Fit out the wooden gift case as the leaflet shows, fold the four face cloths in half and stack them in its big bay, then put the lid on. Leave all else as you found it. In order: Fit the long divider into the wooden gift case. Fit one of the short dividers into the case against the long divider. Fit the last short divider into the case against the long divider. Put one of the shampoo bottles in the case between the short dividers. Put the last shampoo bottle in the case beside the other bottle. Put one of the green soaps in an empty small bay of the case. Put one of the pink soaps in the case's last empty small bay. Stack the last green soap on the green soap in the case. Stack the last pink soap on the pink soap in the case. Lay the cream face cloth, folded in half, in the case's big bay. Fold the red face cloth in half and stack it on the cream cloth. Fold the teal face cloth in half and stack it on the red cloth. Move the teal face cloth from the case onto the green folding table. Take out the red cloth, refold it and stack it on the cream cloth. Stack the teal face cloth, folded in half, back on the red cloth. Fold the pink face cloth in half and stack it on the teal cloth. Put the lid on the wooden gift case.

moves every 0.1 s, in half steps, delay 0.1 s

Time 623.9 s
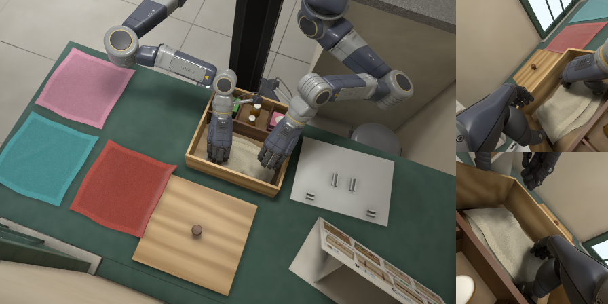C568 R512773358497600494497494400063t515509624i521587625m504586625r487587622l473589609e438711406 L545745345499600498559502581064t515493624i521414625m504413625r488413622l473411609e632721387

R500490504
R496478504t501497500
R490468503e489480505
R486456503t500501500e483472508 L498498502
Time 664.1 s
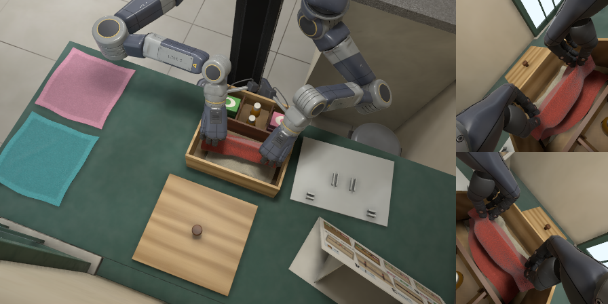C568 R507756359499600500501500400001t515532624i521547624m504548626r488547622l472549609e432707410 L544756346500600500563500577001t516468624i522452625m506452626r488453622l473451610e626739391

R500492502 L500494504e504490496
R500486504 L502486504
R501478506 L501480506
R501476508 L501476508
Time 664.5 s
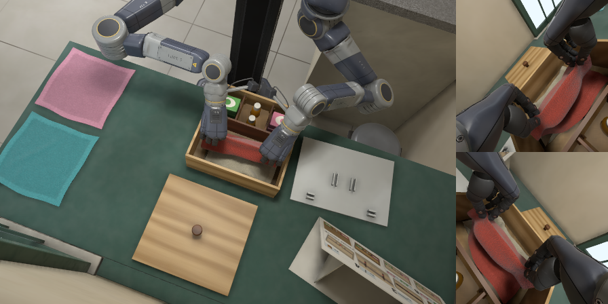C568 R507754359499600500501500400001t515532624i521547624m504548626r488547622l472549609e432705410 L544754346500600500563500577001t516468624i522452625m506452626r488453622l473451610e627737390

R503478510500500498500 L501478510498500500500
R503482512 L503482512
R504486519e500486498 L506486517
R508492523 L508492521
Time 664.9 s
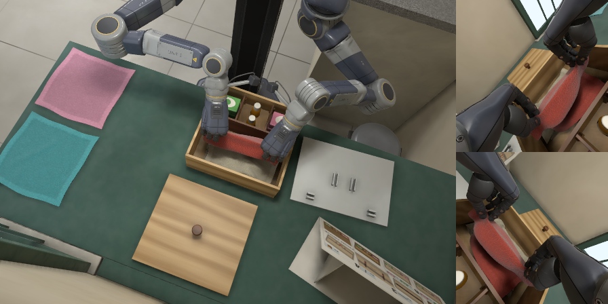C568 R508750361500600500501500400001t515532624i521547624m504548626r488547622l472549609e432703410 L545750348500600499563500577001t516468624i522452625m506452626r488453622l473451610e628735390

R507498527 L508496525
R507500527 L507500527
R506500523 L506500523
R506500519 L504500517
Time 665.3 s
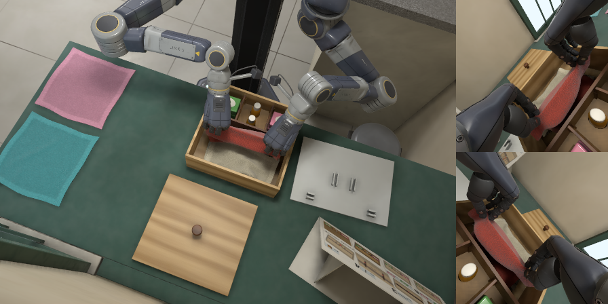C568 R510749366500600500501500400001t515532624i521547625m504548626r488547622l472549609e432703410 L547750353500600499563500577001t516468624i522452625m506452626r488453622l473451610e629737393

L501500510
hold
L500498502
hold
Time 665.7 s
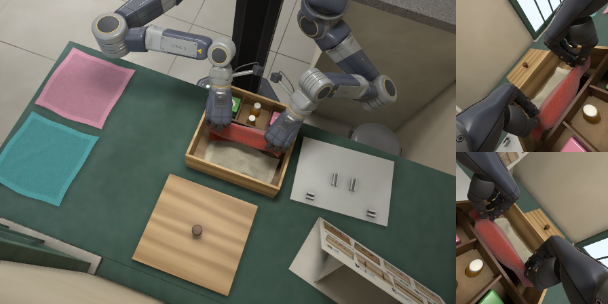C568 R510749367500600500501500400001t515532624i521547625m504548626r488547622l472549609e433703410 L547750354500600500564500577001t516468624i522452625m506452626r488453622l473451610e630737393

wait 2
L500500502
R500504504 L500504502
R500510504 L500508504
R500516504 L500514504
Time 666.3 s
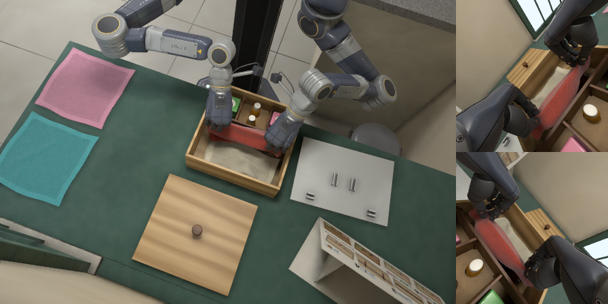C568 R511751367500600500501500400001t515532624i521547625m504548626r488547622l472549609e433704410 L547751354500600500563500577001t516468624i522452625m506452626r488453622l473451610e630738394

R500520504 L500518504
R498522502 L498520502
R498522500 L498518498
R496518496498498500500 L497516494
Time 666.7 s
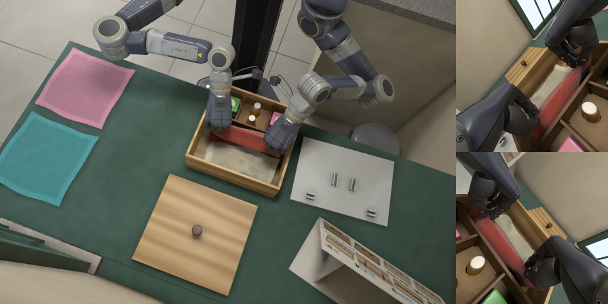C568 R510755367500600500501500400001t515532624i521547625m504548626r488547622l472549609e433707410 L547755354500600500564500577001t516468624i522452625m506452626r488453622l473451610e629741396

R495516489e496502504 L495514487
R492512483500500500500 L493514485502500500500e497498494
R490510481 L494512483
R492512481 L492510483
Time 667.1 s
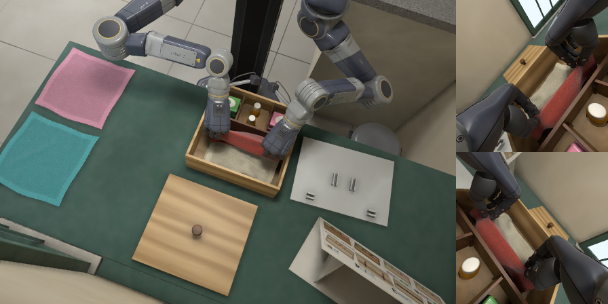C568 R509758364500600500502500400001t515532624i521547625m504548626r488547622l472549609e432707410 L546758350500600501563499577001t516468624i522452625m506452626r488453622l473451610e629741396

R492512481 L492512483498500500500
R492510481498500502500 L494512483
R492510481496500502500 L494512483
R492512483496500502500 L492510483498500500500
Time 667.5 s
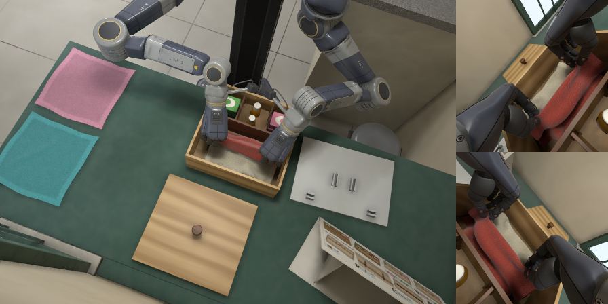C568 R508761359499600499502499400001t515532624i521547625m504548626r488547622l472549609e432709410 L545761346500600500563500577001t516468624i522452625m506452626r488453622l473451610e627742394

R490512483496500502500 L492510483496500502500
R492512481494500501500 L493512485
R492512481 L495512485
R493512485496500502500 L495512487496500500500
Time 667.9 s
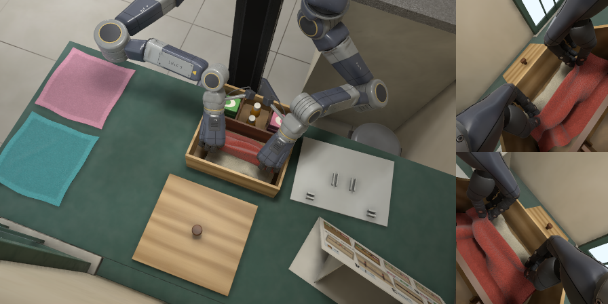C568 R506764354498600496502496400001t515532624i521547625m504548626r488547622l472549609e432711411 L543764342499600498563502577001t515468624i522452625m506452626r488453622l473451610e626743394

R495512487496500502500e500504500 L497514494
R497514494e500502500 L498514502
R498514500498500500500e498504502 L499514506
R500514504498500500500 L501512506
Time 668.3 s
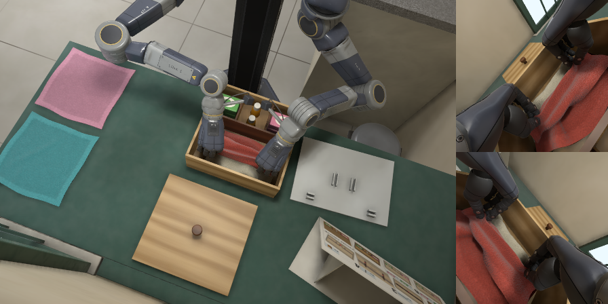C568 R505767352498600494502494400001t515532624i521547625m504548626r488547622l472549609e432712411 L543767341499600497563503577001t515468624i522452625m506452626r488453622l473451610e625745396

R499510506 L501508506
R500504504 L502504504
hold
R500500502
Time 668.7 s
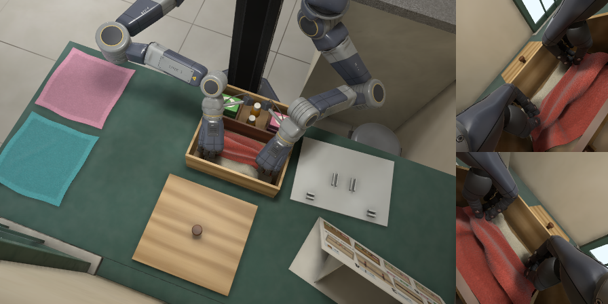C568 R505769353498600493502493400001t515532624i521547625m504548626r488547622l472549609e432713411 L543769342499600497563503577001t516468624i522452625m506452626r488453622l473451610e625746397

L500500502
L500500502500500502500
R500502502 L500504502498500502500
R500506502t504536484 L500508504496500502500t504462483
R500508504498500500500t503529489i498488493m501494495r500504500l500503501 L500510504496498502500t503470488i498513493m498507495r500496500l499497500
R499506506496500502500t501516496i500502500m501502498r500507500l499506501 L500508504496500502500t501483496i499499500m498500498r500493500l499494500
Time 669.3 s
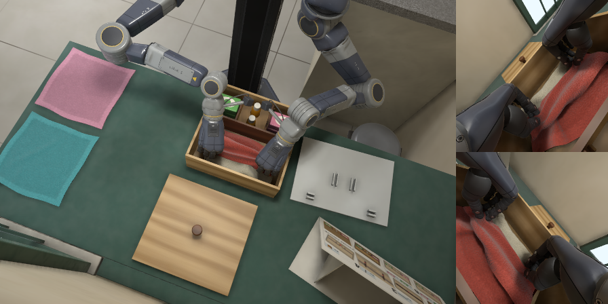C568 R505770353498600493502493400001t515532624i521547625m503548626r488547622l472549609e432714411 L543770342498600495563505577001t515468624i522452625m506451626r488453622l473451610e625748399

R501502508t500498500i500517501m501515500r500514501l500515501 L501504506496500502500t500502500i500484501m499490498r500486501l499484500
R503502508t498503501i497509501m501508500r500508500l500507500 L503504506496500502500t501496501i502494500m500493500r500492500l500494500
R501502508t498492501i497514499m500515500r500508499l501512499 L501504506t501506500i501484499m500485499r500487500l501491500
R501500508t499495501i499504500m500504500r500504499l501504499 L499504508t500503500i501493498m500491500r500496499l501497500
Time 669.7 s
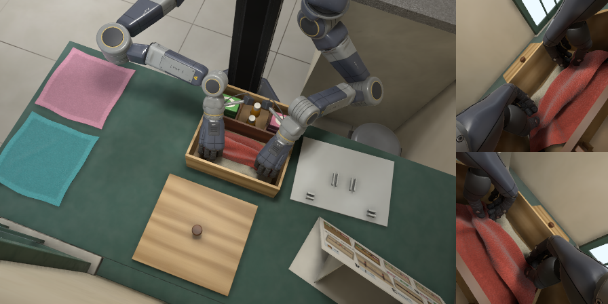C568 R506771354497600491502492400009t515535624i522560626m504559626r488559622l472560610e432714411 L543770343497600492563508577008t515465624i521442626m504442625r488442622l472440610e626749402

R501500508t499485500i499510500m500511500r500509500l499512500 L499502508t500513500i501484498m500486500r500489500l500492500
R503498508t499491500i500501500m500501500r500505500l500503500 L501502508t500510500i500492499m500498501r500497500
R503498508t500483499i500509500m500509500r500511500l500510500 L501500508t501519500i500485499m500492500r500490500l500488500
R501494508t500477498i500515500m500514500r500512500l500515500 L501496508t501527499i499480499m500487500r500485500l499483500e506494501
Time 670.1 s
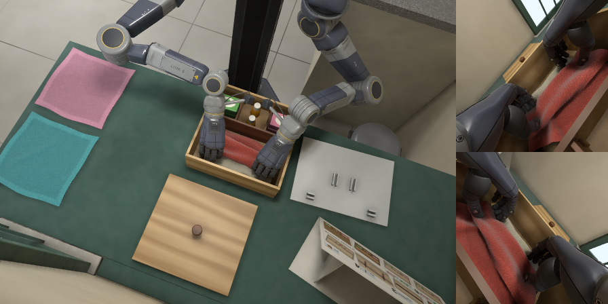C568 R506771355497600492502492400028t515525624i521567626m504568625r488566621l472570609e432715411 L543771344497600492563508577028t515472623i522427624m504431625r488432622l472432610e626750403

R501486508t500476498m500515500r500512500l501514500 L501488506t501528499i500480499r500485500l500484499e505490494
R499478506t500480498r500511500l501509500 L500480504t500523498i500495501e503490488
R499470506502500498500 L498468504t499514498i500505502e500484478
R499462506504500498500t500504501l500501500 L500460502502500498500t499504500i500508502
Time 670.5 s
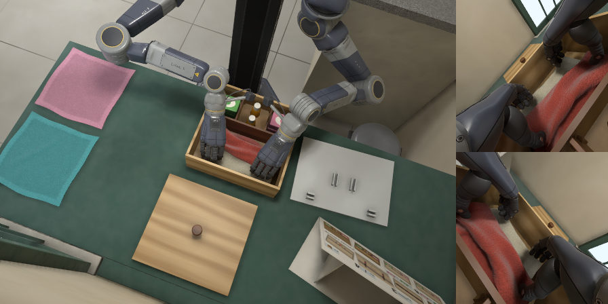C568 R507768356497600492502492400068t515500622i521582626m504583626r487581622l472585610e432712411 L544768344497600492563508577072t516501622i521410624m504417625r488417622l472415609e627747400

R501458506504500498500t500511502 L500458502504500498500t499490502
R502462504504500498500t500512502e502476496 L498462502504500498500t500486502
R500470502504500498500e500480498 L498470502504500498500i500501500
R500478502e502488498 L500478500504500498500
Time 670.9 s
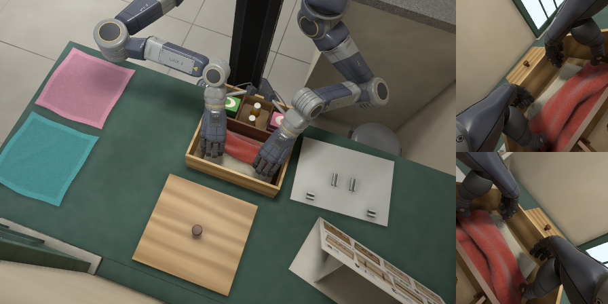C568 R507759357498600495502495400059t515509624i521583626m504583626r487583622l472585609e432708411 L544759344498600495563505577061t515493624i521416625m504417625r488417622l472414609e627742394

R500488502502500498500e500496500 L500488502
Re500498500
L498498502
hold
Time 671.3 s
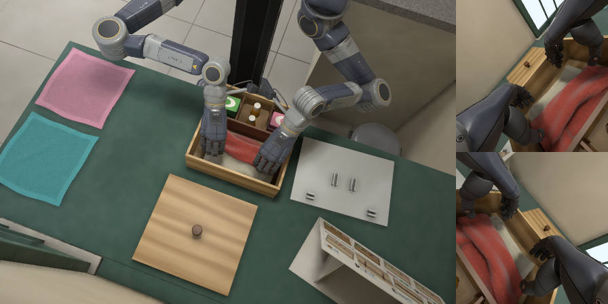C568 R507757357499600497502497400058t515510624i521583626m504583626r487583622l472585609e432707411 L544757344499600497563504577058t515490624i521417625m504417625r488417622l472414609e627740393

Rt500504500i500497500m500496500r500496500l500497500 L500500502t500495500i500505500m500504500r500504500l500506500
R499502506t500512500i500489500m500488500r500488500l500489500 L502504504502500500500t499487500i500513500m500512500r500512500l500513500
R499508510504502500500i500489500m500488500r500488500l500489500 L502508504504500498500m500512500r500512500l500513500
R501516514506502499500t500511500i500487499m500487499r500488500l500490500 L501516506504500498500t500489500i500512500m500512500r500513500l500513500
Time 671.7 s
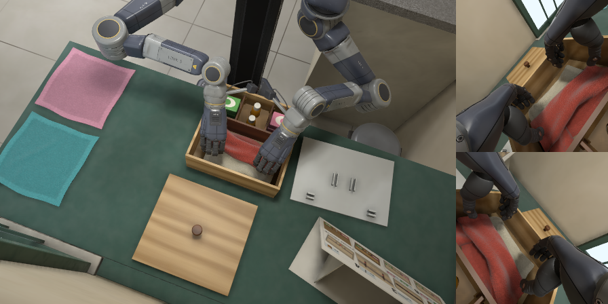C568 R507758358499600497501497400044t515517624i521576626m504576626r487576622l472578610e432707411 L544758344499600498563503578043t515482624i521425625m504424625r488424622l472423609e627741393

R505522515508500499500t500509500i500486499m500487499r500488500l500489500 L501524508504500498500t500491500i500511500m500512500r500512500l500511500
R504528517508500497500t500509500i500488500m500488500r500488500l500489500 L501528510t500491500i500509500m500507500r500506500l500505500
R504530517508500497500t500510500i500495500m500496500r500495500l500494500 L503530510t500492500i500505500m500505500r500505499l500504500
R504528517t500503500i500498500m500499500r500496500l500495499 L501530510t500498500
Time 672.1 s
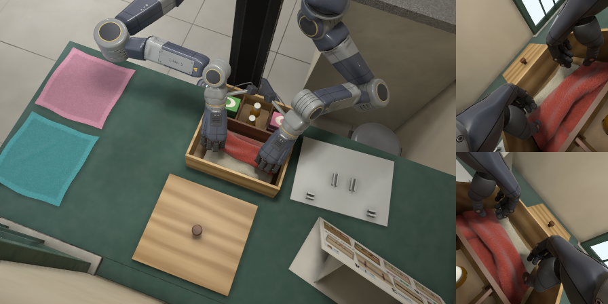C568 R508763361501600503501503400017t515529624i521561626m504561625r487561622l472565610e432711411 L544764346499600500563500578019t515471624i521438625m504437625r488436622l472435609e627744396

R503526512t501508498i500495498m500497499 L501528508t501488496i499508497m500506498
R501522508t500502500i500498500m500497500 L499522506t500499500i500501500m500501500r500503500l500503500
R500516504t500508498i500497499m500499499r500496500l500496500e500504502 L500516502t501490497i500505499m500503499r500505500l500505500e501502506
R500510502t501515495i500493498m500497499r500496500l501495500e500500500 L500510500t501487496i500506498m500503499
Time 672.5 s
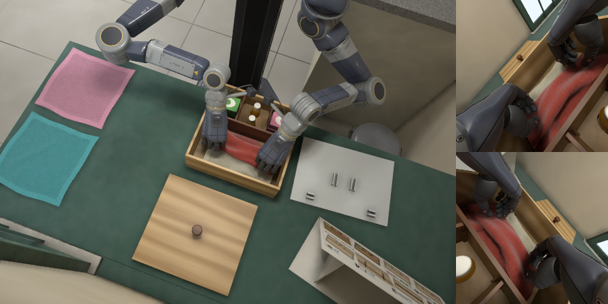C568 R509769363501600505501505400008t516535624i521558625m504558625r487559622l472561609e432714411 L544769347499600500563500578008t515464623i521442624m504440625r488439621l472438609e627747400

R498506498t502519493i500490497m500496498r500495500 L500504500r500504500l500504500
R495502489498500500500t501512496i500493498 L498502498t501494498i500504499r500503500
R492498483496500502500t501506498i500495498m500498500l500498500 L496502496t500501501i500501500m500501500l500502500
R490498479496500502500t499489504i500504501m500503502r500505500l500504500 L495500493t500504502i500500501m500500501r500502500l500502500
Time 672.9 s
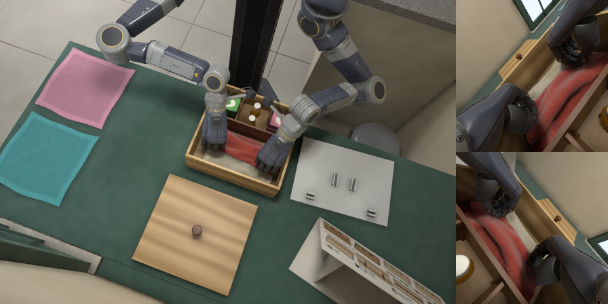C568 R508770361501600504501504400000t516546621i521555624m504555623r487554622l473557609e432714411 L544770346500600500563500578000t516455620i521445624m504444623r488445621l472442609e627747399

R494498483496500502500 L497500494t500506502i500499500m500499501
R497500492 L498500496t500506502i500499501m500499501r500502501l500502500
Rm500502501
Lt499504501m500499501
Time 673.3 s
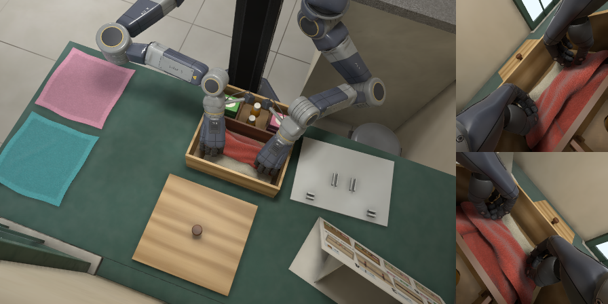C568 R507770358500600502501502400007t515536624i521558625m504558625r487559622l473561609e432714411 L544770345500600500563500578001t516461622i521445624m504444624r488446622l472445609e626746398

Rm500502501 Lt499503501i500499501
hold
Rm499501500
Ll500501500
Rm500499500 Lr500501499
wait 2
R498500498498500500500t500499500i500501501m500501500r500501500l500501500 L498500500498500500500t500501501
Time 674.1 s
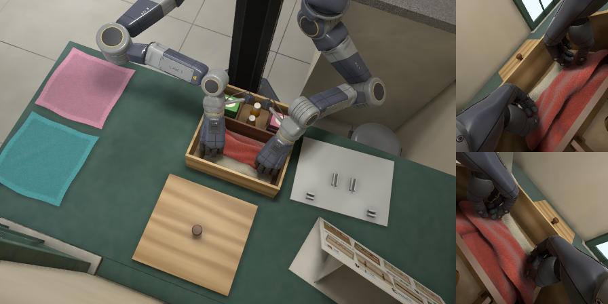C568 R507770358500600502501502400008t515535625i521558625m504559626r487559622l473561609e432714411 L544770345500600500563500578005t515464624i521445625m504444624r488448621l472446609e626746398

R499500494496500500500i500501500 L498502496496500500500i500498500m500498501r500499500l500498500
R497502492494500501500 L497502492496500502500t500502500i500496500m500496501r500494500l500494500
R495502489492498503500 L495500489496500502500t500503500i500494500m500495501r500491500l500492500
R495500487 L495500489494500501500i500494501m500495501r500491500l500493500
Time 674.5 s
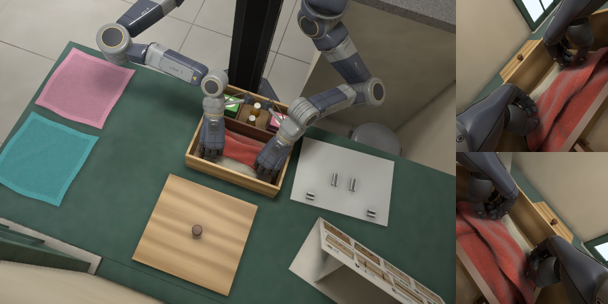C568 R506770355499600497501497400010t515534625i521559625m504560626r487560622l473562609e432715411 L543771343499600497563503577009t515466624i521443624m504442625r488443621l472441609e626747398

R495500487494500501500 L495500489t500502500i500494501m500495501l500495500
R495498491 L495500491498500502500i500495501
R496498496496500502500 L497498494i500495501
R498494498 L498494498
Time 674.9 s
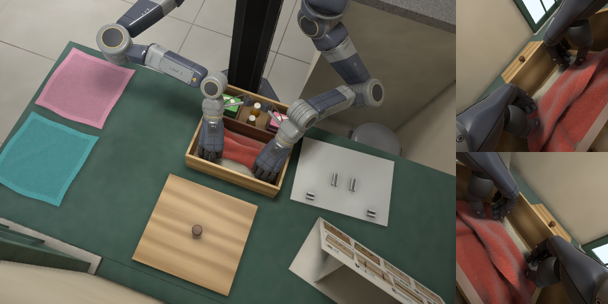C568 R505770353498600494502494400011t515534625i521559625m504560626r487560622l473562609e432715411 L542771341498600495563505577015t515468624i521438625m504437626r488437621l473436609e625747398

R500490502t500499499i500501500r500501500l500502500 L500490500i500497501m500501500
R501480506502500498500 L499480506500500498500
R503474510506500497500t500496500i500504500m500503500r500504500l500504500 L501472510502500498500t499503500i500497500m500498499r500497500l500497500
R503472514506500497500t500495500i500505500m500505499r500505500l500504500e496480500 L503470512504500498500i500499500m500497500
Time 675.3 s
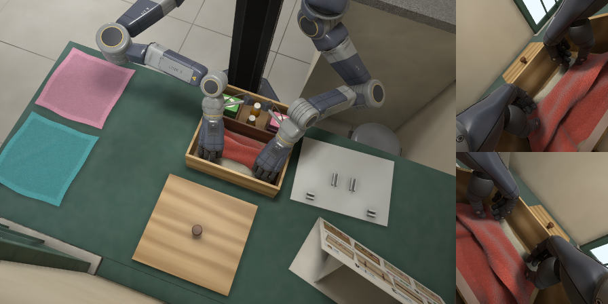C568 R506767354499600496502496400013t515533624i521561625m504561626r487562622l473564609e432713411 L543767341499600496563504577017t515469624i521435626m504438625r488437621l473435609e625745396

R505474515504500498500i500505500l500504500 L503474512504500498500t500504500i500498499m500496500r500496500l500495500
R505480515504500498500t500493500i500507500m500508500r500507500l500507500 L503480512504500498500t500506500i500496499m500494500r500494500l500494500
R503486512504500498500 L503486512504500498500i500496500
R499492508
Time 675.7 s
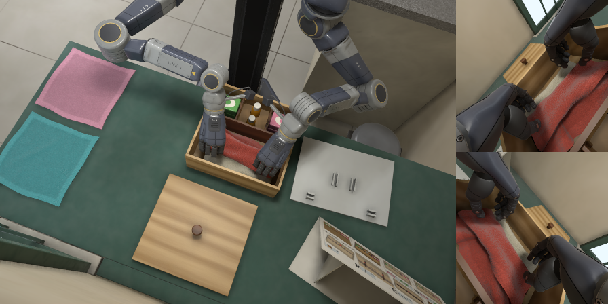C568 R507762356500600499501499400028t515526624i521568625m504569625r487569622l473571609e432710411 L543763344500600499563501577028t515475624i521431625m504431625r488430621l473429609e626743394

R500496504502500500500m500501500
L500498502
hold
R500500504t500495500i500505500m500504500r500504500l500505500 Lt500504500i500496500m500496500r500496500l500496500
Rt500493500i500507500m500506500r500506500l500506500 L501498506502500500500t500508500i500492500m500492500r500492500l500492500
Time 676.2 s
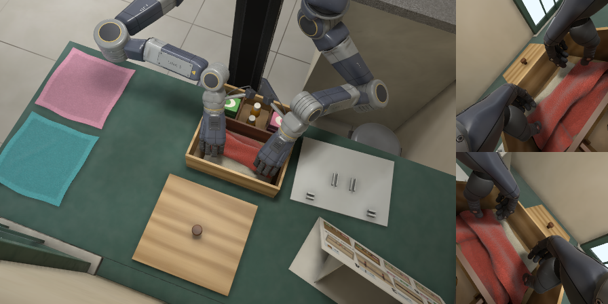C568 R507762356500600500501500400031t515524624i521570625m504570625r487571622l473572609e432710411 L544762344500600500563500577031t515476624i521430626m504430625r488429621l473428609e626742394

R500502502t500496500i500504500m500504500r500504500l500504500 L503498510t500504500i500496500m500497500r500497500l500496500
R500506502498500500500t501495500i500505500m500505500r500505500l500505500 L503502512502500498500t500510500i500491500m500491500r500492500l500492500
R500510502496500502500 L504506517504500498500t500511500i500489500m500489500r500489500l500491500
R498516500 L504510517r500490500
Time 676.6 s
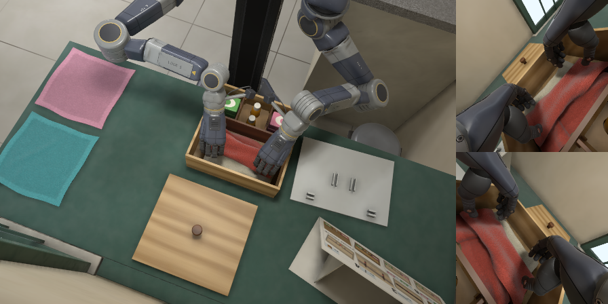C568 R507763357500600499501499400044t515517624i521576625m504577625r487577622l472579609e432711411 L544763346501600501563499577048t514485624i521421626m504421625r488421621l473419609e626743395

R498518500t500499500 L504514517
R498520502 L501520512e505506513
R500522502 L501524506l500499500
R500522502 L500524502
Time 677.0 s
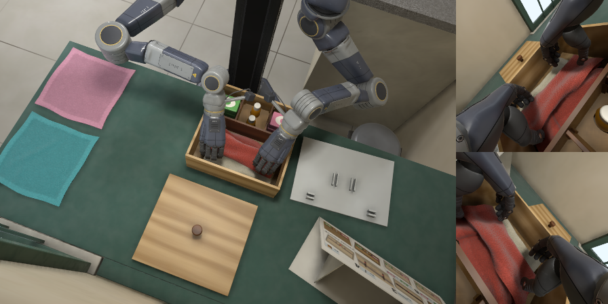C568 R507768356499600498501498400048t515516624i521578625m504578625r487579622l473581609e432714411 L545767348501600502563498577064t514492624i521414626m504414625r488413621l473413609e627745398

R500520502 L500520502
R498516502 L500514502l500499500
R498510502 L500508502
L500504502502500498500
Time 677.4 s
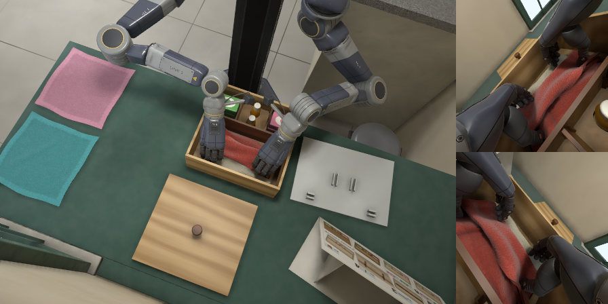C568 R507772356499600499501499400048t515516624i521578625m504578625r487579622l473581609e432716411 L545770348500600502563498577064t514493624i521414626m504414625r488413621l473411609e627747400

hold
hold
Rt499499501 Lm500499501
hold
hold
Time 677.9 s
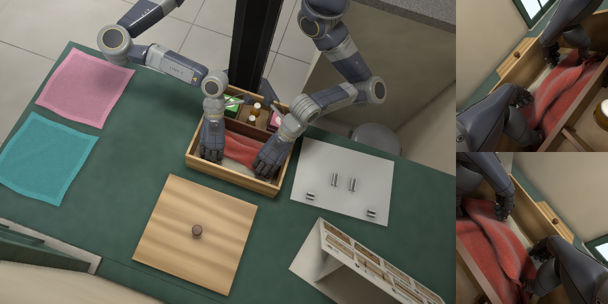C568 R507772356499600499501499400048t515516625i521578625m504578625r487579622l473581609e432716411 L545771348501600503563497578064t514493624i521413626m504414625r488413621l473411609e627746399

Li500500499
Lm501498500
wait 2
Rt499505499i500495500m500495500r500494500l500494500 Lt501494500i500507500m500504500r500505500l500505500
Lm500505500
Rt500505500m500495500r500494500l500494500 Lt500494500m500505500r500505500l500505500
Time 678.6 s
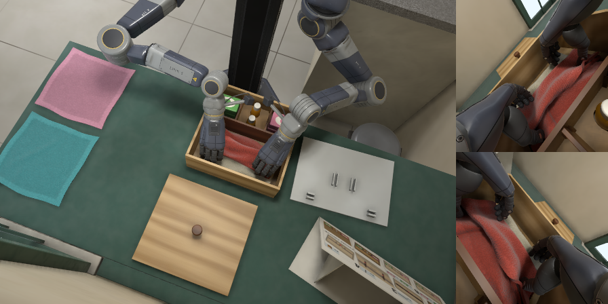C568 R507772356499600499501499400042t515518624i521575625m504575625r487574622l472576609e432716411 L545771348501600503563497578056t515489624i521417625m504417625r488417621l473415609e627746399

Rt500504500i500496500m500495500r500494500l500494500 Lt500495500i500505500m500505500r500505500l500505500
Rt500504500i500496500m500495500r500494500l500495500 Li500505500m500505500r500505500l500505500
Rt500505500i500496500m500495500r500494500l500495500 Lt500496500m500505500r500505500l500505500
Rt500506500i500496500m500495500r500494500l500495500 Lt500497500i500504500m500505500r500505500l500505500
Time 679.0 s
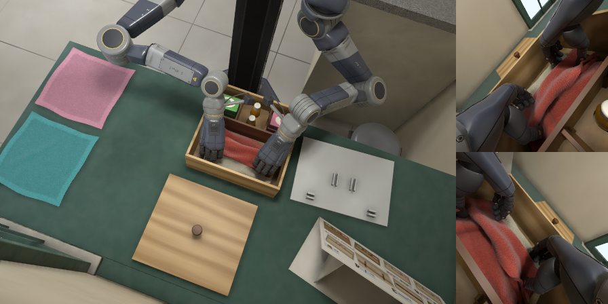C568 R506772356499600499501499400035t515519625i521570625m504569625r487567622l472570609e432716411 L545771348501600503563497577047t515484624i521422625m504421625r488422621l473421609e627746399

Rt500506500i500496500m500495500r500494500l500495500 Lt500496500i500504500m500505500r500505500l500505500
Rt500507500i500496501m500495500r500494500l500495500 Li500504500m500505500r500505500l500505500
Rt500508499i500496500m500495500r500494499l500495500 Lt500496500i500504500m500505500r500505500l500505500
Rt500508499i500495500m500495500r500494499l500495500 L500500502500500500500i500504500m500505500r500505500l500505500
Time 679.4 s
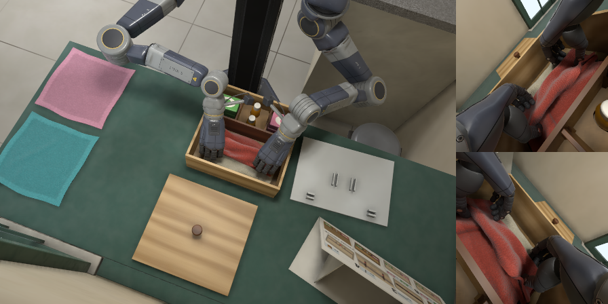C568 R506772356499600499501499400025t515524625i521565626m504563625r487560622l472564609e432716411 L545771348501600503563497577039t515480624i521425625m504426625r488427622l473427609e627746399

Rt500508500i500493500m500495500r500494500l500495500 Lt500496500m500505500r500505500l500505500
Rt500507500m500494500r500495500l500495500 Li500503500m500505500r500505500l499505500
Rt500507500i500494500m500494500r500495500l500495500 Lt500496500i500503501m500505500r500505500l499505500
Rt500510499i500493500m500494500r500494500l500495500 Lt500496500i500503501m500505500r500505500l500505500
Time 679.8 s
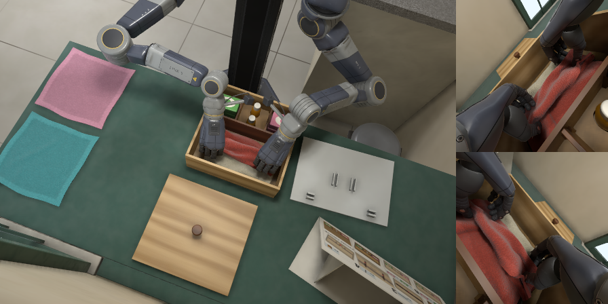C568 R507772356499600499501499400014t515528625i521559626m504556626r487553622l472558609e432716411 L545771348501600503563497577031t515476624i521429625m504431625r488433622l472433609e627746399

Rt500510499i500493500m500494500r500495500l501495500 Lt500496500i500504500m500505500r500505500l500505500
Rt500510499i500493499m500494500r500495500l501495500 Lt500496500i500506500m500505500r500505500l500505500
Rt500509499i500492498m500494499l500495500 Lt500496500i500506500m500505500r500505500l500505500
Rt500507498i499495498m500497498l500496500 Lt500496500i500505500m500505500r500505500l500505500
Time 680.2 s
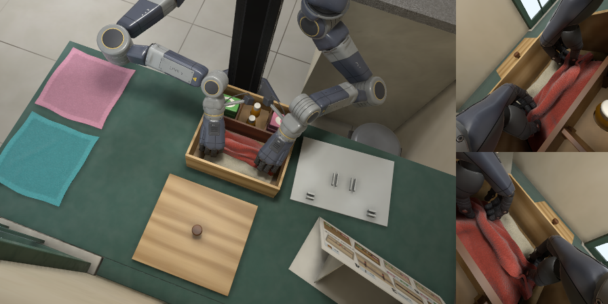C568 R506772356499600499501499400003t515534626i522553626m504551627r487547622l472551609e432716411 L545771348501600503563497577021t515472624i521435626m504437625r488438622l472440609e627746399

Rt502523492i498487495m501493496 Lt500496500i500506500m500505500r500505500l500505500
Rt504536483i497480491m501489494 Lt499495500i500506500m500505500r500506500l500505500
Rt506542478i498476489m501487493 Lt499495500i500506500m500505500r500506500l500505500
L500500502t499495500i500507500m500505500r500506500l500505500
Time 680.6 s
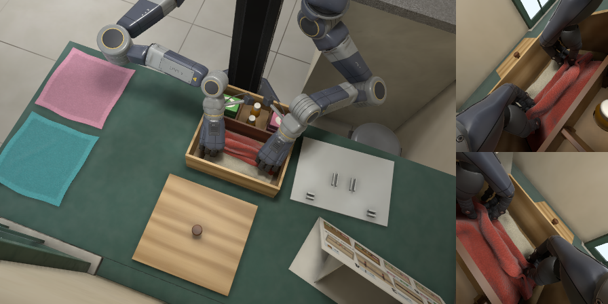C568 R506772356499600498501498400000t515536625i522552626m503550626r487547622l472549609e432716411 L545771348501600503563497577012t515468625i521441626m504442626r488445622l472446609e627746399

Lt500494500i500507500m500506500r500506499l500505500
Lt500493500i500509499m500506500r500506499
Lt500492499i500510498m500507499r500505499
Lt500496499i500507498m500507499
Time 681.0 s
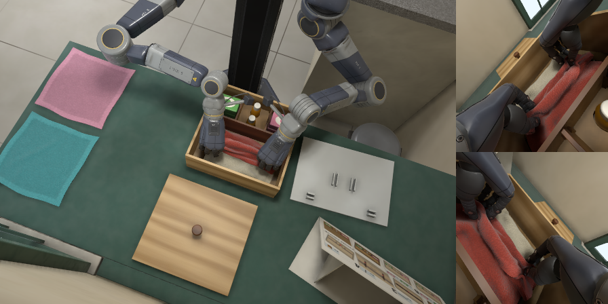C568 R506772356499600498501498400000t516536625i521552626m508550626r487547622l472549609e432716411 L545771348501600503563497577006t515467626i522445627m504447627r487451622l472451609e627746399

Lt501484495i499512496m500505497
Rm497488494 Lt503470488i498518493m501508495
Lt505458479i497524489m501511493
Lt505458478i495524488m501512493
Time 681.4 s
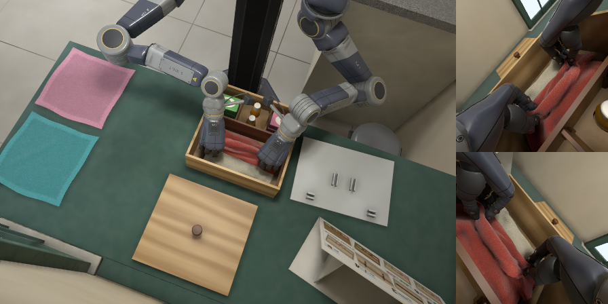C568 R507772356499600498501498400000t515536625i521552626m502549626r487547622l472549609e432716411 L545771348501600503563497577000t516463625i526449626m503448626r487452621l472451609e627746399

Lt504460479i493522490
Li496524488m504511494
hold
Lt506460479m503512494
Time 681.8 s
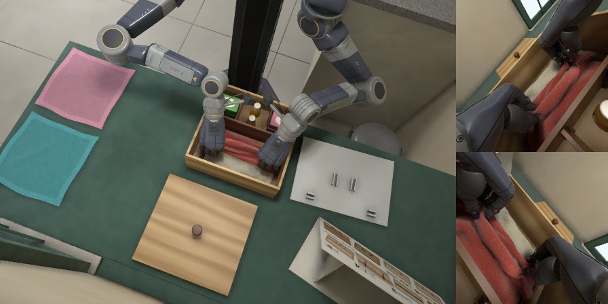C568 R507772356499600498501498400000t515536625i521552626m502549625r487547622l472549609e432716411 L545771348501600503563497577000t515461625i522447626m505448626r487452621l472451609e627746399

Li496525488
hold
hold
R500492504e500490498 L500492500
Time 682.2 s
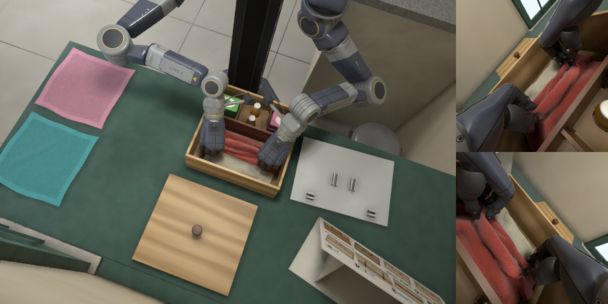C568 R507772356499600498501498400000t515536625i521552626m502549625r487547622l472549609e432716411 L545771348501600503563497577000t515461625i523447626m501449626r487453621l472451609e627746399

R500484504e498484498 L500482500498500500500
R500476504 L500474500
R500470504 L500470500498500502500
R500466504500500498500 L498464500
